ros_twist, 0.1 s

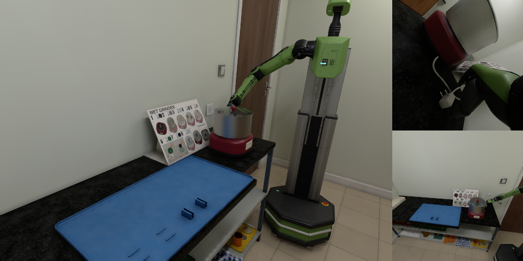R 354 -576 65, 26 -38 -89, 96 18 20, 37, tips 15 11 124, 15 82 125, 7 43 74, -10 40 66. Base. Camera 1826 -1 569, -84 -44 -33, -47 88 3

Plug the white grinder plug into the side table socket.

twist: {linear: {x: 0.019, y: -0.028, z: -0.063}, angular: {x: -0.07, y: -0.03, z: -0.35}}
gripper: {position: 0.037}
thumb: {thumb_x: 0.000, thumb_y: 0.000, thumb_z: 0.000}
index: {index_x: 0.000, index_y: 0.000, index_z: 0.000}
middle: {middle_x: 0.000, middle_y: 0.000, middle_z: 0.000}
ring: {ring_x: 0.000, ring_y: 0.000, ring_z: 0.000}
cmd_vel: {linear: {x: 0.000, y: 0.000}, angular: {z: 0.00}}
